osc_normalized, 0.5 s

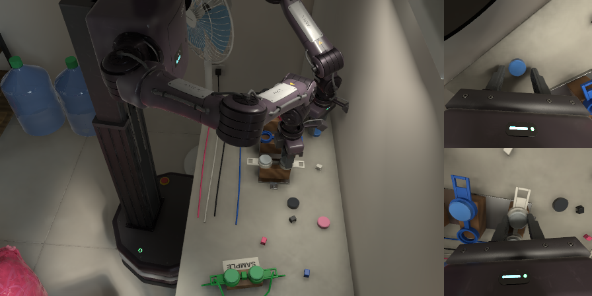R 467 -89 84, 1 0 -100, 36 -93 0, 35. L 560 119 32, 0 0 -100, -55 -83 0, 50. Base. Camera 425 -903 1057, -13 64 -76, 98 19 -1

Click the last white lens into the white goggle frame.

[0.019, 0.006, 0.172, 0.000, 0.000, 0.000, 0.99, 0.012, 0.000, -0.008, 0.000, 0.000, 0.000, 0.09, 0.000, 0.000, 0.000]
